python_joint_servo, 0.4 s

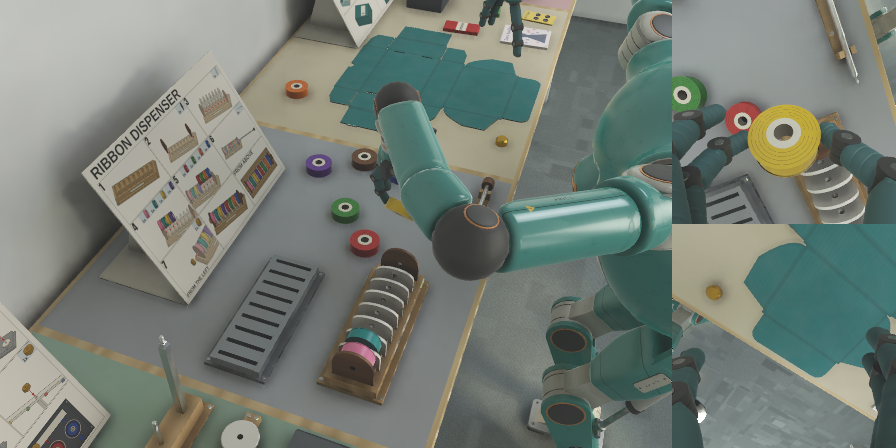R joints 126 114 -85 120 111 -96 89, 379 -401 983, 0 0 -100, 57 -82 -1, 126, tips 0 -75 146, 12 74 147, -12 74 147. L joints 114 74 -74 112 109 -82 33, 464 154 923, -6 -18 -98, -87 50 -4, 62, tips 0 35 145, 12 -54 146, -12 -33 147. Torso joints 383. Base. Camera 284 1079 1750, 23 -69 -68, -95 -31 -1
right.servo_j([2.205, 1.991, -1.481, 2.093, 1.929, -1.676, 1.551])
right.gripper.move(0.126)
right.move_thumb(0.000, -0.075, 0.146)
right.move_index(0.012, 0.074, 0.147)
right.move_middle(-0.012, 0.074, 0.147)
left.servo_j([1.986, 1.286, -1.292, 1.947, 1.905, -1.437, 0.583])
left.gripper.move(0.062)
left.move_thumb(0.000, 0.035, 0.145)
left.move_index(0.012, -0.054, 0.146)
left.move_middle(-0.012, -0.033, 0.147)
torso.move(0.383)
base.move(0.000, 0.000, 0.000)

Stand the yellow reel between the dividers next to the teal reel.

right.servo_j([2.204, 1.991, -1.482, 2.093, 1.928, -1.675, 1.551])
left.servo_j([2.042, 1.418, -1.377, 2.051, 1.717, -1.622, 0.702])
left.gripper.move(0.048)
left.move_thumb(0.000, 0.026, 0.143)
left.move_index(0.012, -0.055, 0.147)
left.move_middle(-0.012, -0.018, 0.144)
